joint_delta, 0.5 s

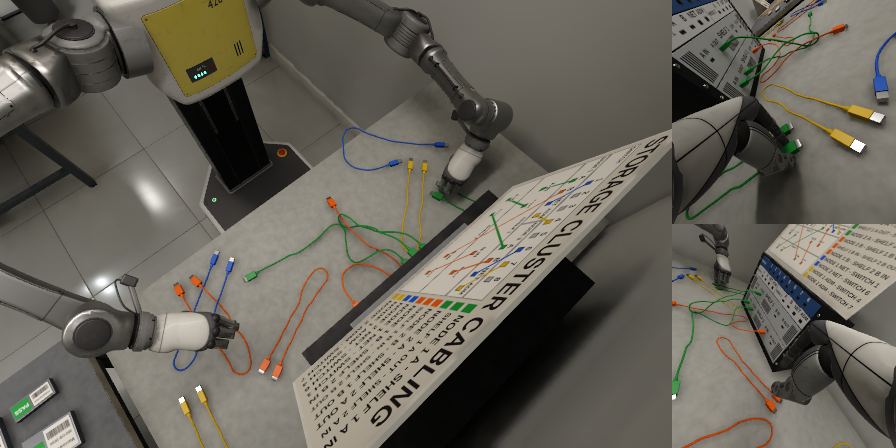R joints 89 87 -123 103 10 20 76, 620 -351 193, 13 22 -97, 66 71 25, 14, tips 15 29 134, 17 72 136, 7 47 80, -11 44 71. L joints 33 48 -24 82 86 -75 -55, 653 348 17, 0 -1 -100, -30 95 -1, 6, tips 16 -35 135, 16 -68 137, 7 -47 80, -11 -43 71. Torso joints 695. Base. Camera 830 -219 941, -29 24 -93, 65 76 -1

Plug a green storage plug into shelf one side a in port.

R501501500501500500500500t500500500i500500500m500499499r500500500 L503510503516502489516494t503472489i505530487m500500494r500500494 B500500500
